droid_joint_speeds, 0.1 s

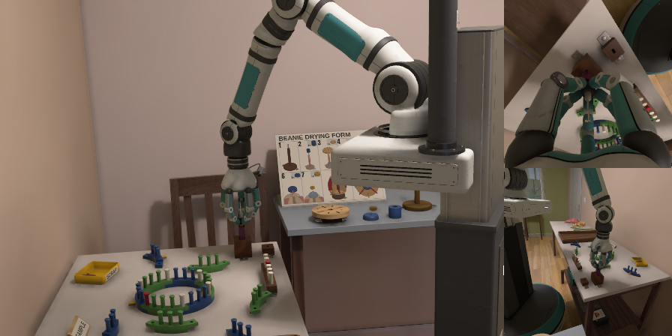R joints 10 47 106 0 27 -125, 555 -83 798, 0 0 -100, -42 91 0, 20, tips 0 -18 145, 17 -6 146, 11 15 146, -10 15 146, -17 -5 145. Torso joints 714. Base. Camera -321 1466 1339, 46 -86 -22, -88 -46 -5

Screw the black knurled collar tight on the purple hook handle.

[-0.02, 0.01, -0.03, 0.00, 0.01, 2.00, 0.96, 0.000, 0.000, 0.000, 0.000, 0.000, 0.000, 0.000, 0.000, 0.000, 0.000, 0.000, 0.000, 0.000, 0.000, 0.000, 0.000, 0.000, 0.000, 0.00]
